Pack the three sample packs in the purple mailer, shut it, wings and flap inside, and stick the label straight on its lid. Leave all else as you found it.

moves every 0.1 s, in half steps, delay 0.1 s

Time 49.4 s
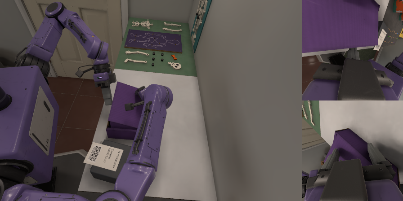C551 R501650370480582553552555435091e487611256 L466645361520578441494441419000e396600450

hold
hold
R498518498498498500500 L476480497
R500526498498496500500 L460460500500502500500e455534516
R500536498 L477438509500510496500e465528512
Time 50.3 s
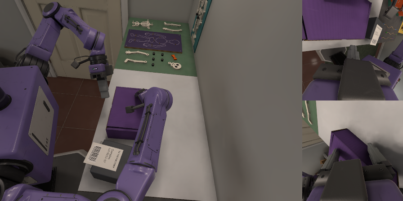C551 R501654371478582553553556436091e487613256 L463636363519578441489441420000e394600451

R504446494e498474542
R503412486492498492500e492450542
R495396474487494483500e488434543
R485412453476490469500e480418535
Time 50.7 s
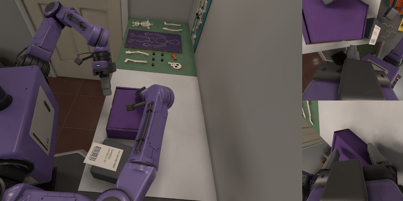C551 R501651371478582553553555436090e487610256 L465634364517578440486441420000e394599451

R476434435466484456500e474414529 L506502498502502498500
R472456422459482446500e469412524 L541500512502514494500
R473466414453480441500e465414524 L585500529503530490500
R473470412451480439500e463416526 L618498541501542488500
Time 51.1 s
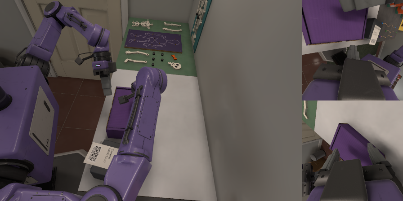C551 R499637363492592539566534433090e483598255 L466633365517578440484442420000e395599450

R473470410451480439500 L636500547501548486500
R473468412451480439500 L641500550501550484500
R471466412451480439500 L641498552501552484500e617512456
R471464412451480439500 L643498552501552484500e625518443
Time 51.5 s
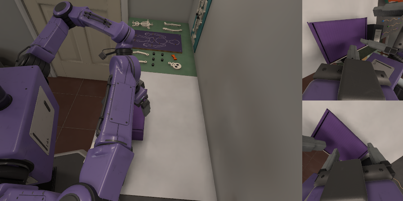C551 R494632350520597516578494437090e476586253 L485633372507578437463444426000e409597446

R471462412451480441500 L643498552501552484500e630526429
R473462416453480443500 L637500550501548484500
R474462420455482445500 L628500545501546484500
R476464429459482450500e450450529 L606502538501540486500
